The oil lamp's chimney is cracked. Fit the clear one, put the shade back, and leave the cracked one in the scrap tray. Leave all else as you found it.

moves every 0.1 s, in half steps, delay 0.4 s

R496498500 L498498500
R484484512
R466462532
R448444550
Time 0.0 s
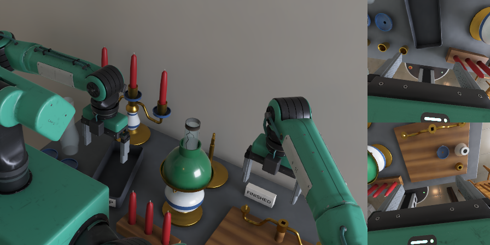C538 R568712462500600500586500449110e584672371 L469735509500600500586500449110e391693558

R436438561e484430571
R430440566e477428578
R428446568e472434581
R425454572e470442585
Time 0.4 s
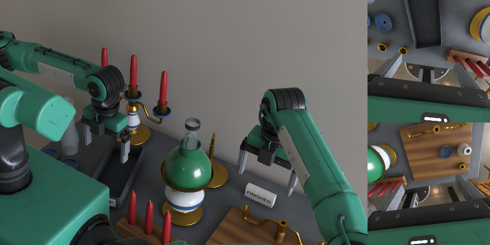C538 R562706468500600500586500449110e583666378 L469735509500600500586500449110e391693558

R425464574502500500469e467446589
R423476575e465454591
R420488577e463462592
R423498573e461472588
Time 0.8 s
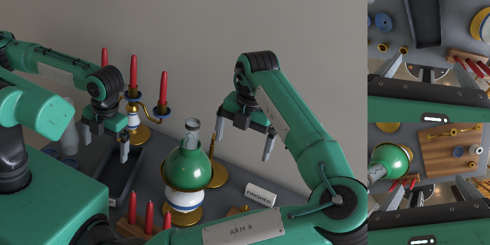C538 R549696481501600500586499449110e578654390 L469735509500600500586500449110e391693558

R432506564e464482580
R453508543e477492556
R480504518e491498527 L498498498
hold
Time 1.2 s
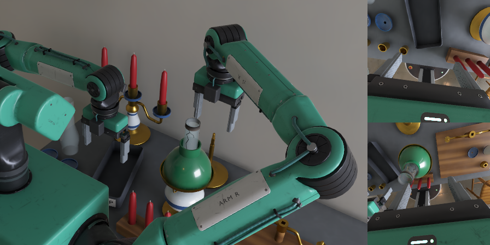C538 R533691497501600500586499449079e571644409 L469735509500600500586500449110e391693558

R500498496
hold
hold
hold
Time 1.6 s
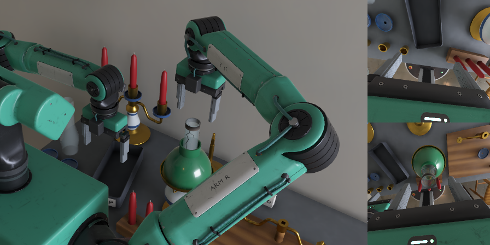C538 R525693505501600500586500449079e565641420 L469735509500600500586500449110e391693558

R498496498
hold
hold
R498502496
R493520493
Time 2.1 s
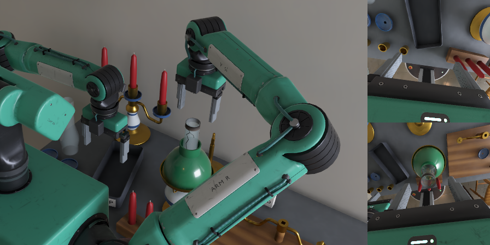C538 R525693505500600500586500449079e565641420 L469735509500600500586500449110e391693558

R489540489
R489558489500500502500e511516505
R495568491e511518509
R496572496
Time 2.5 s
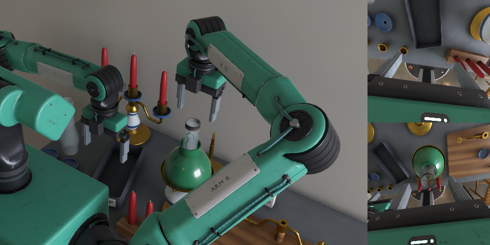C538 R524693504500600500586500449079e566641420 L469735509500600500586500449110e391693558

R496570498
R498556498
R498540498500500500470
R498520498
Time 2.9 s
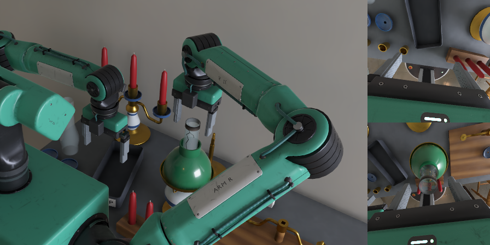C538 R523706503500600500586500449079e568645421 L469735509500600500586500449110e391693558

R498508498
hold
hold
R498472498500500500490e490486499
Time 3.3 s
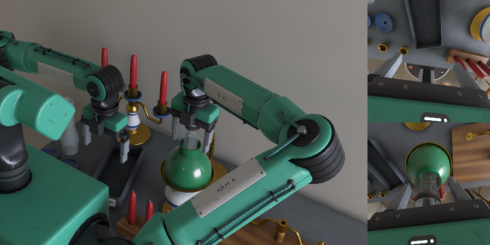C538 R523718503499600500586500449058e570649423 L469735509500600500586500449110e391693558

R498438500500500500490
R498406500500500498490
R498392498e479470489
R498388500e477466489
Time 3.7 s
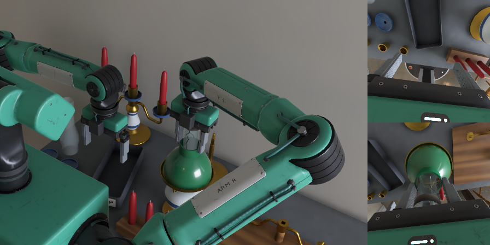C538 R523718503500600500586500449056e570649423 L469735509500600500586500449110e391693558

R500388500e477468493 L500492498
R502388498e476470495 L502464498
R508394497e476474497 L506430497
R527410495e487484494 L517404494e512420485
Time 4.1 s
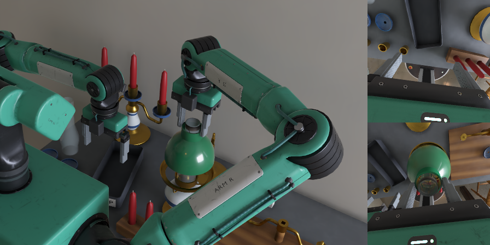C538 R523698503500600500586500449055e566641420 L469735509500600500586500449110e391693558

R553434494e499496490 L531396494e523410479
R582466489e516512484 L549400494e541424477
R600490490e529524479 L566412490e552424468
R608506489e530530481 L582426489e565430463
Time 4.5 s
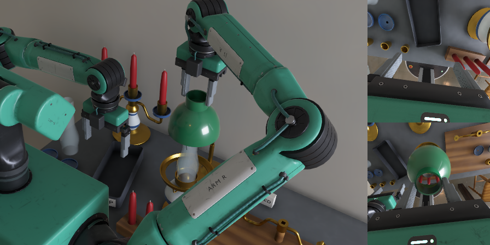C538 R524676503500600500586500449055e561636418 L470725509500600500586500449110e393683557

R606510488e530530483 L590436488500500500460e577450463
R604516488e528530485 L594448489500502500460e585470462
R600520488e526530487 L598456489500502498461e582462453
R590522488e521528492 L604468488500500498500e581460445
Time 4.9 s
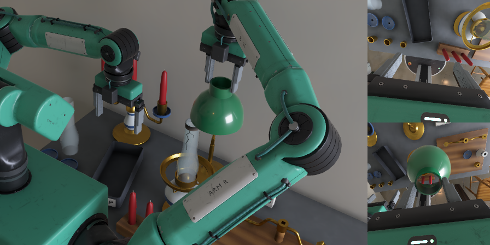C538 R543670502500600500586500449055e566639413 L482705508500600500586500449110e404666550

R576518491e517524496 L604476488e585472444
R543510495 L596488489e584494450
L582496491e574504456
R494496501 L545500495
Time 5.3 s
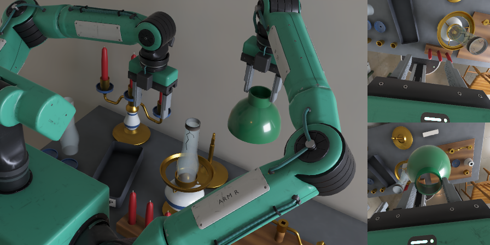C538 R563673500500600500586500449055e571644410 L501695506499600500586500448064e417660543

L512500499
hold
hold
hold
